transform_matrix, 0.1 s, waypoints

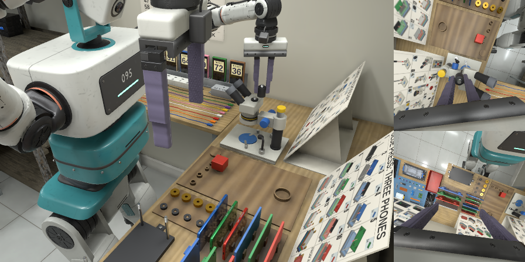R 383 -217 1256, 0 0 -100, 0 100 0, 128. L 436 348 1050, 3 0 -100, -97 -22 -3, 26. Base. Camera 551 -603 1503, -29 78 -55, 94 33 -2
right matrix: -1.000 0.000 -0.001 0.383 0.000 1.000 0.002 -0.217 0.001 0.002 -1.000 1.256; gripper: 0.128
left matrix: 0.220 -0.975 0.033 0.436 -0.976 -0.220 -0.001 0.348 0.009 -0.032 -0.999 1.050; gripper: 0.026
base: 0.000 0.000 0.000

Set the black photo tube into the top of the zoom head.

right matrix: -1.000 0.000 0.000 0.383 0.000 1.000 0.001 -0.217 0.000 0.001 -1.000 1.255
left matrix: 0.304 -0.952 0.033 0.414 -0.953 -0.304 0.002 0.366 0.009 -0.032 -0.999 1.055; gripper: 0.015
